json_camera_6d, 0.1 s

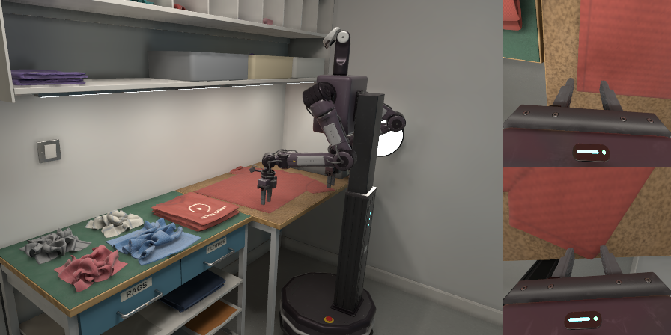R 463 101 2174, -4 96 27, 55 -21 81, 44. L 70 165 1837, -6 96 28, 55 -20 81, 44. Base. Camera 1517, 3 -96 -28
{"right": {"position": [0.463, 0.101, 2.174], "rotation": [-0.832, -0.182, 0.525, 0.554, -0.209, 0.806], "gripper": 0.044}, "left": {"position": [0.070, 0.165, 1.837], "rotation": [-0.835, -0.204, 0.511, 0.546, -0.198, 0.814], "gripper": 0.044}, "base": [0.000, 0.000, 0.000]}

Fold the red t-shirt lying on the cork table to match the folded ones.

{"right": {"position": [0.463, 0.101, 2.174], "rotation": [-0.832, -0.181, 0.525, 0.554, -0.209, 0.806], "gripper": 0.044}, "left": {"position": [0.073, 0.165, 1.839], "rotation": [-0.830, -0.215, 0.515, 0.554, -0.201, 0.808], "gripper": 0.044}, "base": [0.000, 0.000, 0.000]}
